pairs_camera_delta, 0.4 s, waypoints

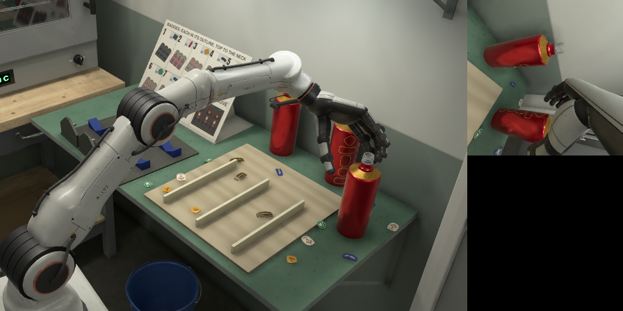R 304 15 1408, 27 96 -12, 89 -20 41, 116, tips 22 -2 177, 29 135 178, 5 135 178, -18 135 172, -39 137 151. Base. Camera 949, 7 -83 -55

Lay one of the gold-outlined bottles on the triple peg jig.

position x=+16 y=+62 z=-10 rotation rx=-0.4 ry=-0.1 rz=+0.2 grip=-9 thumb thumb_x=+0 thumb_y=+7 thumb_z=+0 index index_x=+0 index_y=-6 index_z=+0 middle middle_x=+0 middle_y=-6 middle_z=+0 ring ring_x=+0 ring_y=-7 ring_z=+0 little little_x=+0 little_y=-8 little_z=+3
